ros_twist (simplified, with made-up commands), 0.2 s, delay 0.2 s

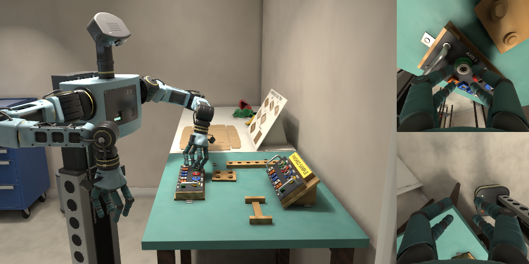R 364 -390 112, 0 0 -100, -99 11 0, 38, tips 18 -27 131, 19 27 131, -19 26 131, -19 -26 131. L 345 149 61, -12 -29 -95, 92 -38 0, 29, tips 19 22 131, 19 -23 131, -19 -22 131, -19 22 131. Base. Camera 951 -1045 561, -42 87 -26, 90 43 -3

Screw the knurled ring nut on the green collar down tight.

right_twist: {linear: {x: 0.000, y: 0.000, z: 0.000}, angular: {x: 0.00, y: 0.00, z: 0.00}}
right_gripper: {position: 0.038}
right_thumb: {thumb_x: 0.000, thumb_y: 0.000, thumb_z: 0.000}
right_index: {index_x: 0.000, index_y: 0.000, index_z: 0.000}
right_middle: {middle_x: 0.000, middle_y: 0.000, middle_z: 0.000}
right_ring: {ring_x: 0.000, ring_y: 0.000, ring_z: 0.000}
left_twist: {linear: {x: 0.028, y: 0.017, z: 0.001}, angular: {x: 0.02, y: -0.02, z: 2.09}}
left_gripper: {position: 0.030}
left_thumb: {thumb_x: 0.000, thumb_y: 0.000, thumb_z: 0.000}
left_index: {index_x: 0.000, index_y: 0.000, index_z: 0.000}
left_middle: {middle_x: 0.000, middle_y: 0.000, middle_z: 0.000}
left_ring: {ring_x: 0.000, ring_y: 0.000, ring_z: 0.000}
cmd_vel: {linear: {x: 0.000, y: 0.000}, angular: {z: 0.00}}
